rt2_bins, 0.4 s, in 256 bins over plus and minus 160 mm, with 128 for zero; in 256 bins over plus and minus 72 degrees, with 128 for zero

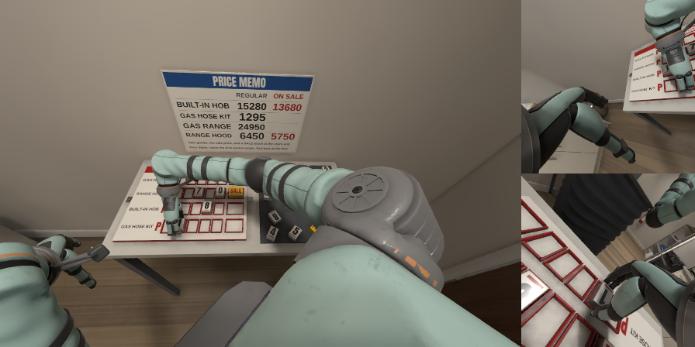R 452 -108 30, 0 0 -100, -72 70 0, 41, tips 13 12 104, 18 66 106, 3 66 105. L 397 82 218, 0 0 -100, -100 0 0, 81, tips 13 10 103, 18 -89 104, 3 -90 105. Base. Head -47 47. Camera 81 -59 632, 42 -50 -76, -73 -69 5

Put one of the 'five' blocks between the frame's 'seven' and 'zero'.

0 128 128 128 128 128 128 104 128 126 128 128 129 128 128 129 128 128 128 128 128 128 128 0 128 128 128 128 128 128 128 128 128 128 128 128 128 128
